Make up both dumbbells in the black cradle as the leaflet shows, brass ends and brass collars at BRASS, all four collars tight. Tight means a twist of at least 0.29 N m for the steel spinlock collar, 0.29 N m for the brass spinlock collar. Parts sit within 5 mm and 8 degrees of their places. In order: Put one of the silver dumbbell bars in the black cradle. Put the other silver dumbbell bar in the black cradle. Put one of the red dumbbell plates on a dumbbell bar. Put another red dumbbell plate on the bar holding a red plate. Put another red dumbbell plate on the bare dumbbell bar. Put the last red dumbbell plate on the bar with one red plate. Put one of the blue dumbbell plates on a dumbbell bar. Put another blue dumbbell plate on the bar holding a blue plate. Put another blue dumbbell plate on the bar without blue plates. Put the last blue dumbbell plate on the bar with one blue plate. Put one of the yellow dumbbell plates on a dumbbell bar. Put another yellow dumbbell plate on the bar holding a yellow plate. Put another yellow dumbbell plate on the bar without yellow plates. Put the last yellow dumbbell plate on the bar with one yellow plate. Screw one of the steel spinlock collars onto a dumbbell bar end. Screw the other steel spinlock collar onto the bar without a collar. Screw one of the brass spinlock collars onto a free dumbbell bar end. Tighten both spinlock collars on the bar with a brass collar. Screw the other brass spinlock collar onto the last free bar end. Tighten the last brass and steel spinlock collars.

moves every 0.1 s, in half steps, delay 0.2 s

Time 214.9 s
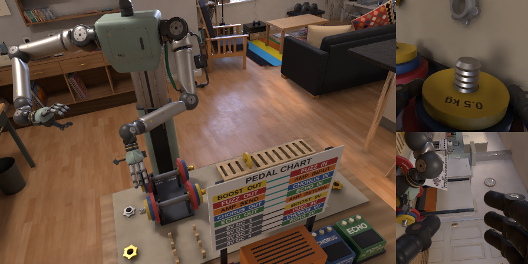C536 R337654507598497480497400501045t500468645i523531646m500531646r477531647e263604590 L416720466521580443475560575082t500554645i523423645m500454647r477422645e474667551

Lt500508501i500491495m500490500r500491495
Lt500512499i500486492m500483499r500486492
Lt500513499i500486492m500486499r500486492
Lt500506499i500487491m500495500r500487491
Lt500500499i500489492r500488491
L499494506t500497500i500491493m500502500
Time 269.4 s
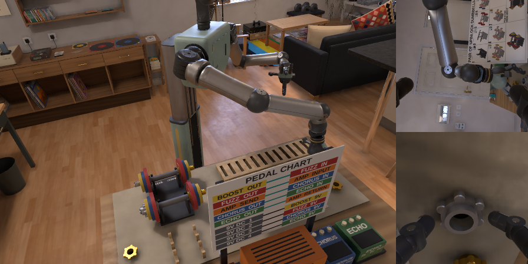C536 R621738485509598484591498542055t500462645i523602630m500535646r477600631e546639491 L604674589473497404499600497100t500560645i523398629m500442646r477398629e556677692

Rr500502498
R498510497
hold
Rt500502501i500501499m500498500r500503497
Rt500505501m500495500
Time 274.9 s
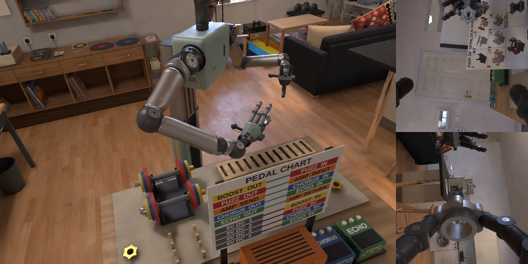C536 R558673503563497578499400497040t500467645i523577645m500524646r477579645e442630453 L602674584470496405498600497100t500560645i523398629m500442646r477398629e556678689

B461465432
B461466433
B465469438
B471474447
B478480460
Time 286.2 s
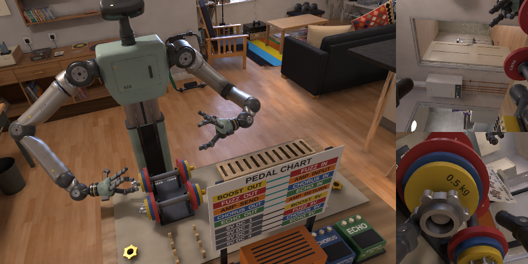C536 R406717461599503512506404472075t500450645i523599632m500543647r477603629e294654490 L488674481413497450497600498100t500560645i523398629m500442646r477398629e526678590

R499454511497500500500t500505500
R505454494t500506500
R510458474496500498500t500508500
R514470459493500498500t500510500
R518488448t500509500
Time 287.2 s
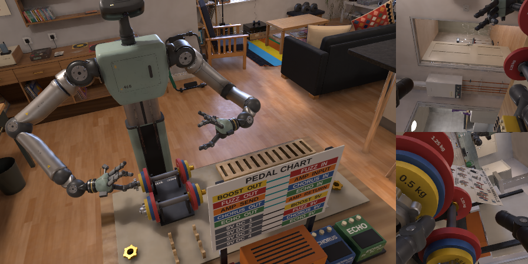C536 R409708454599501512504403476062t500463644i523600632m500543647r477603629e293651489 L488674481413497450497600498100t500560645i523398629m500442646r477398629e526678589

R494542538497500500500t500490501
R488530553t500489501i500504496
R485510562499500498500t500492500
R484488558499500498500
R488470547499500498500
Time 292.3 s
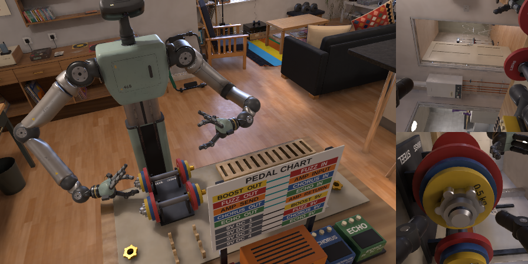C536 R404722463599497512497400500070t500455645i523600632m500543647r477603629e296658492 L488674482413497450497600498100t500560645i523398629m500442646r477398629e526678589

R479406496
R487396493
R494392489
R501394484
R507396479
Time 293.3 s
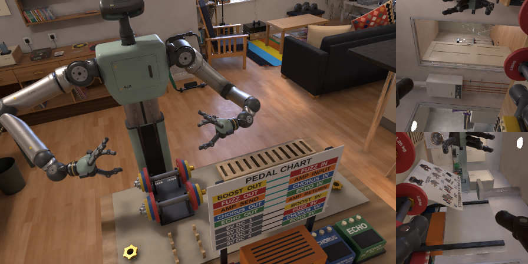C536 R399677454599497512497400500070t500455645i523600632m500543647r477603629e282631495 L488673481413497450497600498100t500560645i523398629m500442646r477398629e526678589

hold
hold
R502508493499500508500t500503500i500503497m500497500
R505518481496502518500t500506500i500502498m500490500r500498501
R507526469495504526500t500501500i500503497m500499500r500499500
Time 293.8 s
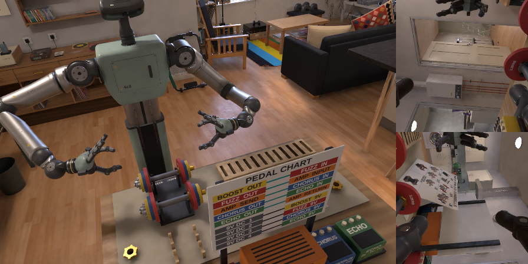C536 R400673453599497512497400500070t500455645i523600632m500543647r477603629e282630495 L488673481413497450497600498100t500560645i523398629m500442646r477398629e526678589

R509532463493506533500t500504500i500503497m500495500
R511534459493506536500t500501500i500504496m500503500r500502499
R510536457492506539500t500501500r500500501
R510538457493506541500t500499500i500504496r500501500e521504466
R511538459493506541500
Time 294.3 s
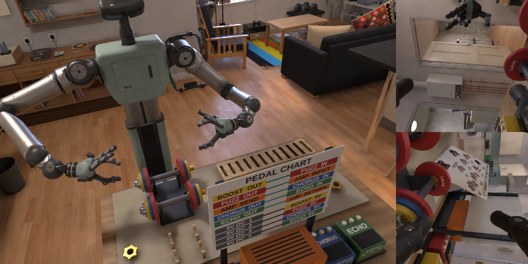C536 R402683443596525508525403504061t500459645i523599633m500538647r477603629e284630492 L488673481413497450497600498100t500560645i523398629m500442646r477398629e526678589

R510536457492506539500
R511538459492506539500
R512536457492506539500i500504496
R512538457492506539500
R512538457492506539500
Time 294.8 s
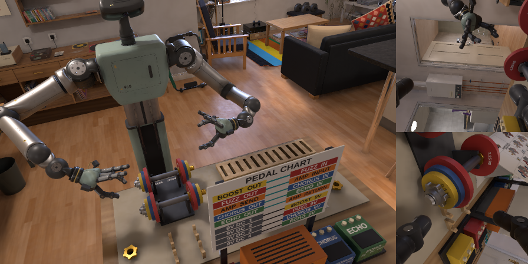C536 R404694430582558500558419508064t500458645i523598633m500540647r477602630e291633482 L488674481413497450497600498100t500560645i523398629m500442646r477398629e526678589

R512536457492506539500i500504496
R512536457492506539500
R514538459494506538500
R514540459494506538500i500504496
R512538457492506539500
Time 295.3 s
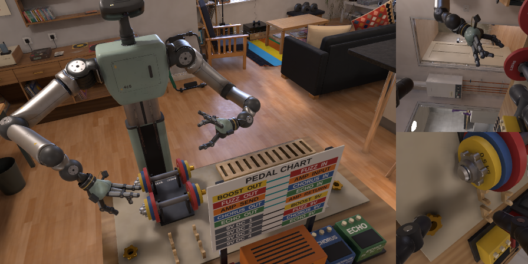C536 R407706418556582493583444509064t500458645i523598633m500540647r477602630e306637468 L488674481413497450497600498100t500560645i523398629m500442646r477398629e526678589

R512538457492506539500
R514540459492506539500i500504496
R514540459492506539500
R512536460493506536500
R509528470494506528500
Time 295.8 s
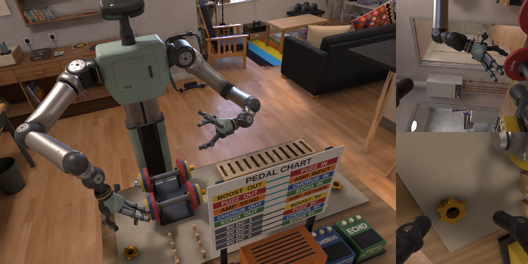C536 R410718406524596485597477507064t500458645i523597634m500540647r477602630e329638455 L488674481413497450497600498100t500560645i523398629m500442646r477398629e526678590

R507520479494504522500i500504496
R500510490
R499502498
hold
R497500502500500500500i500504497
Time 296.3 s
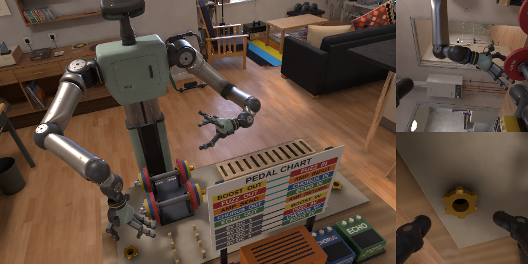C536 R412723399504598481600497505064t500458645i523597634m500540647r477602630e349637450 L489674482413497450497600498100t500560645i523398629m500442646r477398629e526678590

R498500501
hold
R500500500t500502500i500504496m500498500
R501512494t500501500m500499500
R500528487500502500500t500507500i500502498m500489499r500499500
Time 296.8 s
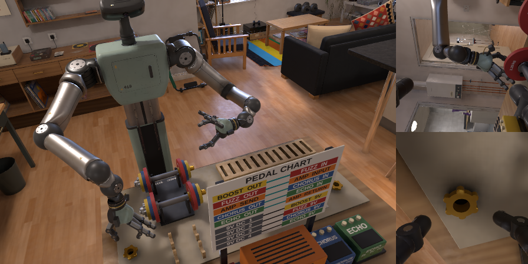C536 R412724399504598481600497504064t500458645i523599632m500540647r477602630e349637450 L488674482413497450497600498100t500560645i523398629m500442646r477398629e526678590

R501538484t500501500i500503497m500499500r500501499
R502540483498502501500t500503500m500496500r500501499
R500538487t500501500i500503498m500502500
R499534493m500501500r500503497
R499530496500500500500i500504496
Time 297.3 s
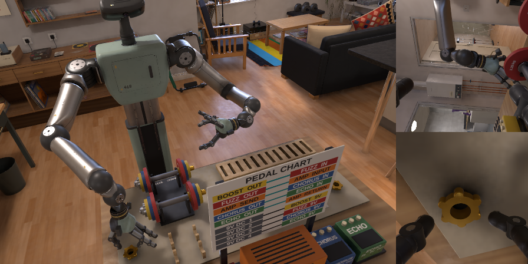C536 R413733395502598481600498503055t500462645i523599633m500535646r477600631e354640450 L488674481413497450497600498100t500560645i523398629m500442646r477398629e526678590

R500526497
R499516498
Rr500504497
R498498501
Rr500502498
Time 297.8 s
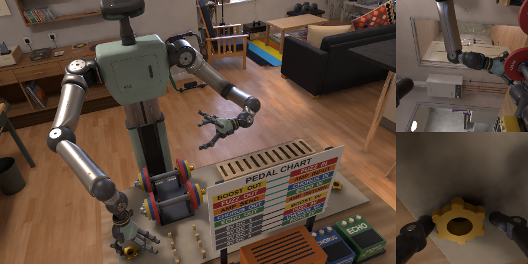C536 R413739394502598481600498503056t500462645i523602629m500536646r477600631e358643451 L488674482413497450497600498100t500560645i523398629m500442646r477398629e526678590

Rt500502500m500498500
Rt500505500m500495500
Rt500509500m500492500
Rt500511500m500490500
Rt500501500m500499500
Rt500503499i500498502m500495499r500498502
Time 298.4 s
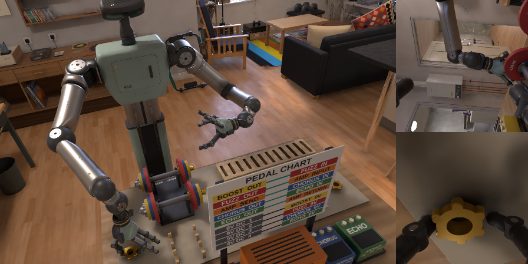C536 R413739393502598481600498503048t500466645i523603629m500532646r477603629e358643451 L488674482413497450497600498100t500560645i523398629m500442646r477398629e526678590

Rt500508497i500495504m500485496r500494505
Rt500514496i500494505m500478493
R498496501i500494505r500494505
R497484502t500516496i500494505m500477493r500494505
R498470504i500493505r500494505
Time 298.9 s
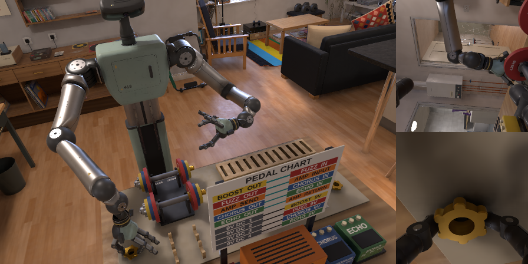C536 R413740393502598481600498503041t500469645i523598633m500528646r477598633e358643451 L488674482413497450497600498100t500560645i523398629m500442646r477398629e526678590

R498458507i500493505r500493505
R494448512i500493504e485474491
R493432521i500493504
R492422529501500494500i500493504r500498501e461462492
R490436533504498482500i500493504r500497501e434470500
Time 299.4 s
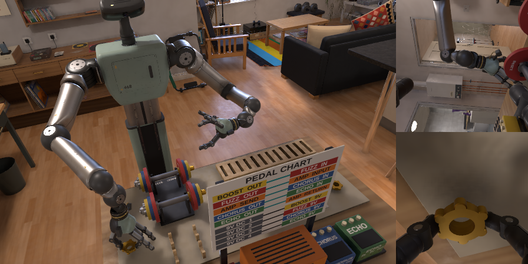C536 R412730395502598481600498503040t500470645i523588640m500528646r477589640e354639450 L488674482413497450497600498100t500560645i523398629m500442646r477398629e526678590

R485456537506494472500i500493504r500497502e413486512
R482466539509494465500r500496502e403498522
R485462542509494463500r500495502e401504532
R486460544508494461500r500498501e408516538
R487458545506494462500r500497501
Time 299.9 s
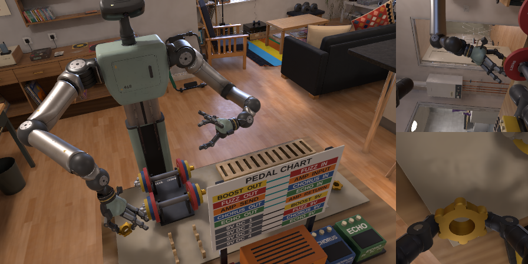C536 R410716404524596485597477505040t500470645i523579645m500528646r477584642e335634452 L488674482413497450497600498100t500560645i523398629m500442646r477398629e526678590

R484458545506494462500r500496502
R486460544506492462500
R486462544506492462500
R487462545507494464500
R487460545509494463500
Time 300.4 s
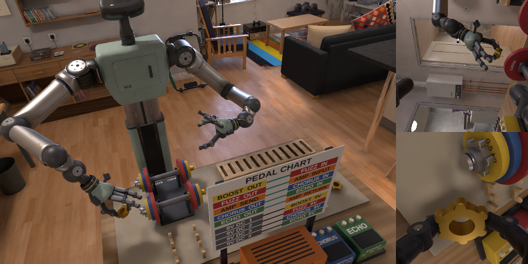C536 R408705416555583493583445509040t500470645i523578645m500528646r477579645e311636464 L488673482413497450497600498100t500560645i523398629m500442646r477398629e526678590

R487460545508494461500
R486462544506494462500
R487464545506494462500
R489462544506494462500
R487462545507494464500
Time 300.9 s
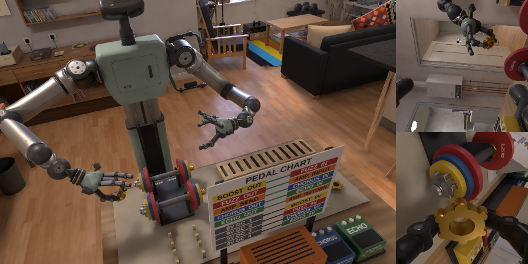C536 R405695427578563500562422508040t500470645i523578645m500528646r477578645e295634478 L488673481413497450497600498100t500560645i523398629m500442646r477398629e526678589

R489462544507494464500
R490464546506494462500
R490464546506494462500
R490464546506494462500
R490464543507494464500
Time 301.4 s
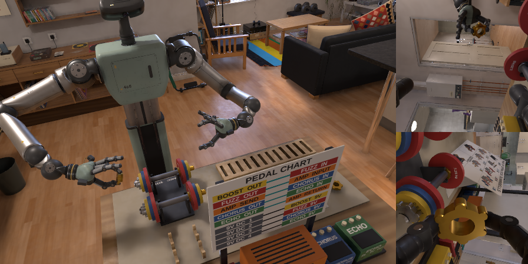C536 R402683440595529508529404505040t500470645i523578645m500528646r477578645e286631488 L488673481413497450497600498100t500560645i523398629m500442646r477398629e526678589

R492466542507494467500
R493472533505494471500
R494480525504496479500
R498488514501498489500
hold
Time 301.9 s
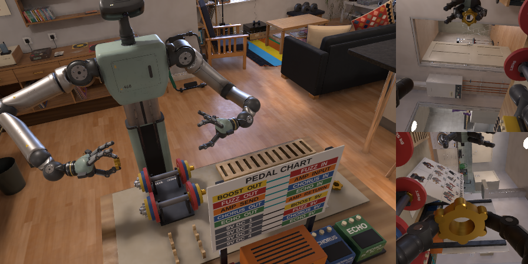C536 R400674450599500514500400500040t500470645i523578645m500528646r477578645e283631493 L488673482413497450497600498100t500560645i523398629m500442646r477398629e526678589

hold
hold
R522500508493500498500t500522493i500500499m500468487 L484500495507500502500t500498500m500504500
R547502514484500495500t500525491m500464484 L465502487515500506500t500495500m500508500
R574506521477502493500t500526491m500463484e528542474 L447504478523500507500t500491500m500510500
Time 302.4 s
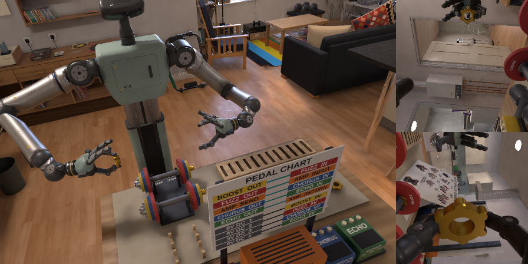C536 R401674451599497514497400500040t500470645i523578645m500527646r477578645e283632494 L488674481413497450497600499100t500560645i523398629m500442646r477398629e526678589

R593508522470502491500 L435508472530502509500t500490500m500511500
R602506524467502490500t500526491 L427508468533502513500t500492500m500511500
R602508524467502490500 L427508468533500513500t500493499m500505500
R602508527466502489500 L425506469533500510500t500494499m500505500
R596506526469502489500 L429506471530500509500t500493500m500504500
